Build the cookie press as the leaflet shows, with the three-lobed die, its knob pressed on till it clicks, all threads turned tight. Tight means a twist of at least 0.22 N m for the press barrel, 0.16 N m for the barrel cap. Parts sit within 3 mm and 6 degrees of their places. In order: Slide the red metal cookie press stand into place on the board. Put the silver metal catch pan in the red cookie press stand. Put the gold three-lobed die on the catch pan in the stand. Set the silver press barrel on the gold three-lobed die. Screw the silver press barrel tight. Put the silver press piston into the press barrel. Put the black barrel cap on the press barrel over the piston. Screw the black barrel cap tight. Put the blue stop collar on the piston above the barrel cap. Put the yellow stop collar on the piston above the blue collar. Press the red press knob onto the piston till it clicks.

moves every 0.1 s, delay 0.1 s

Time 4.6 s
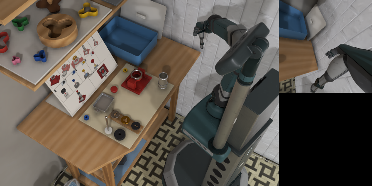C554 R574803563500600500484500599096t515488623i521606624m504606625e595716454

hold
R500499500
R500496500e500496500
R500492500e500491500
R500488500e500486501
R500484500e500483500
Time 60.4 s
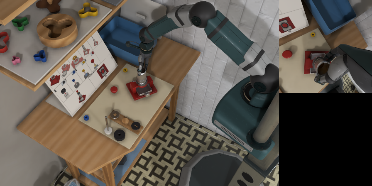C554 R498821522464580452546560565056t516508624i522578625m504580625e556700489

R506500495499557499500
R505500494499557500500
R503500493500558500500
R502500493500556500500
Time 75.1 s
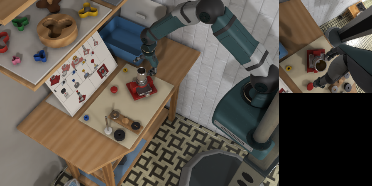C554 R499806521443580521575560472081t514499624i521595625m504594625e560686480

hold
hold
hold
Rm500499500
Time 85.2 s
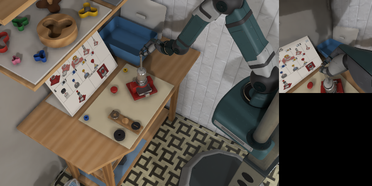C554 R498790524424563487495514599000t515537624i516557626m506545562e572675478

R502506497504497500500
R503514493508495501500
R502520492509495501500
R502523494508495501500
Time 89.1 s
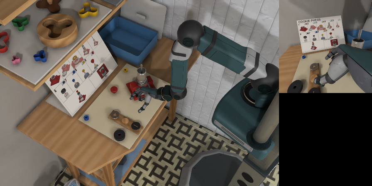C554 R486831468439569462447500585047t515504625i515589625m507544574e540707465

R475532465501490499500
R478528468501492499500
R482524474500493499500
R486518480500495499500
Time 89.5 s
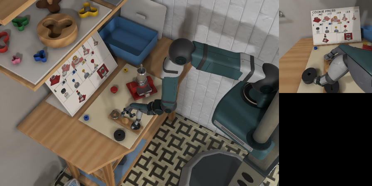C554 R477843455445571456438500578047t515504625i515589625m507544574e534720457

R492510489
R498503496500499500500
hold
hold
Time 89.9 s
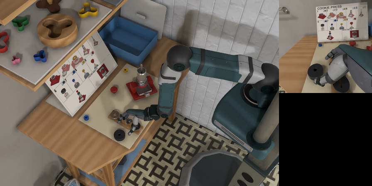C554 R476845453445571455436500577047t515504625i515589625m507544574e533722455

R493509494500499500500
R486517489500497500500
R486518488500497500500
R489514491500498500500
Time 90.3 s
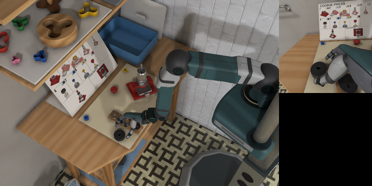C554 R471851448447571453434500575047t515504625i515589625m507544574e532728452

R494508495
hold
hold
Rt500504500i500495500
hold
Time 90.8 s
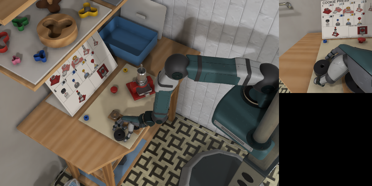C554 R470853447447571453433500574046t515505625i515588625m507544574e531730451

Rt500504500i500495500
Rt500504500i500495500
Ri500495500
Rt500503500i500495500
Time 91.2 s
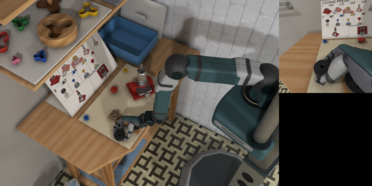C554 R470853448447571453433500574038t515510625i515581625m507544574e531730451

Rt500503500i500495500
Rt500499500i500499500
Rt500504500i500495500
Rt501510499i501491499m500500497
Rt501514499i501487499
Ri501488498m500500497
Rt500515499i501486498m500500497
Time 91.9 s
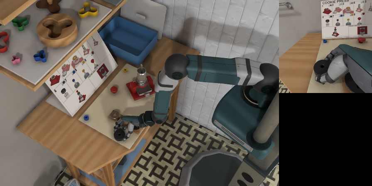C554 R470853448447571453433500574034t515511624i515578625m507544570e531730451

Rm500500497
Rt501515498m500500497
R501497501m500500497
R503484506500501500500
R506470514500503500500m500500497
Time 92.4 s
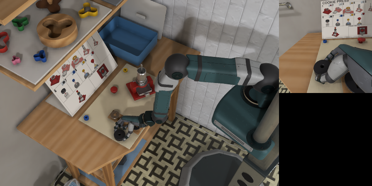C554 R470851448447571453433500575034t515512624i515578625m507544567e532728452

R510463526500505500500
R514462535500507500500
R516461539500508500500m500501498
R516462540500509500500
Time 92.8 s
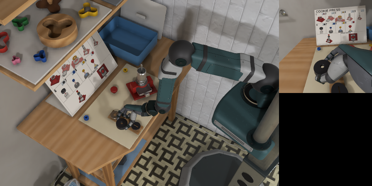C554 R476833463443571459442500581034t515512624i515578625m507544564e537711460

R516462541500509500500
R516462541500509500500
R516462541500509500500
R516462541500509500500
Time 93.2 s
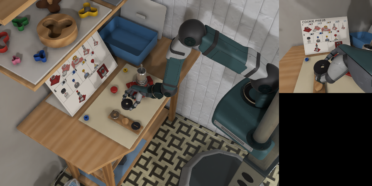C554 R482818478438571466452500588035t515512624i515578625m507545563e547695468

R517464542500510500500
R517467544500510500500
R518473547500511500500
R519480549500511500500
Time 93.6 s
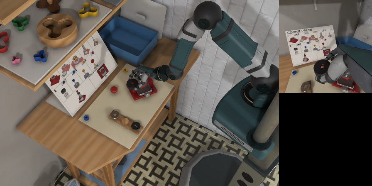C554 R489803497433570475465500594035t515512624i515578625m507545563e559683474

R519487548500510500500
R517493544500509500500
R514497536500508500500
R511499527500506500500
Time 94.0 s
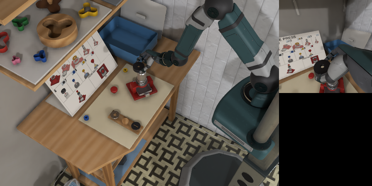C554 R496798516430570485480500598035t515512624i515578625m507545563e566681480

R507500515
hold
hold
hold
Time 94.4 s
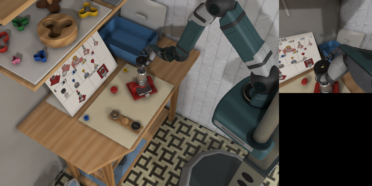C554 R498798522430571488483500599035t515512624i515578625m507545563e567681481

R500502501
R500504501
R500505500t500514499i502486498
R500505500
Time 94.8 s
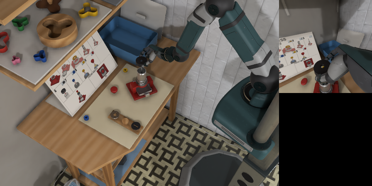C554 R498800522430571488484500599035t515512624i515578625m507545563e566682482

R500506500
R501506500
R500505500
R500505500
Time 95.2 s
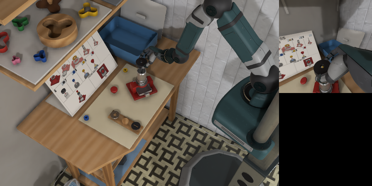C554 R498802522430571488484500599035t515512624i516578625m507545563e565684483

R500506500
R501506500
R501505500
R500505500
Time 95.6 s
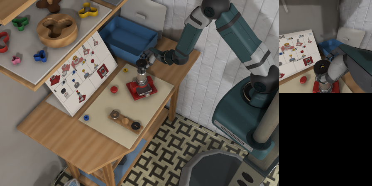C554 R498805522430571488484500599035t515512624i516578625m507545563e563686484

R500506501
R500506501
R500505500
R500505500
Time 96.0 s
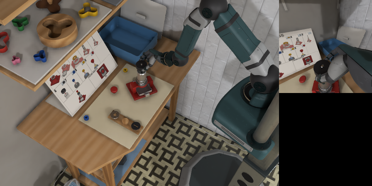C554 R498807522430571488484500599035t515512624i516578625m507545563e562688485

R500505500
R501505500
R501505500
R500506500t502515498
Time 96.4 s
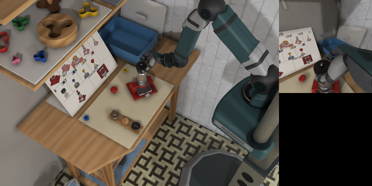C554 R498810522430571488484500599035t515512624i516578625m507545563e561690486

R500506500
R500506500
R500505500
R500505500
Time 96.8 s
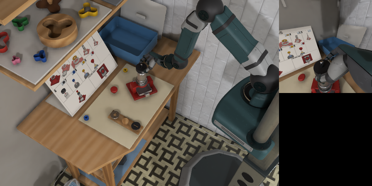C554 R498812522430571488483500599035t515512624i516578625m507545563e560692487

R501505500
R501506500
R500506500
R500505500
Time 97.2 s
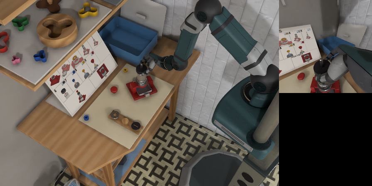C554 R499815521430571488483500599035t516511624i516577625m507545563e558694488

R500503501
hold
R500500500
hold
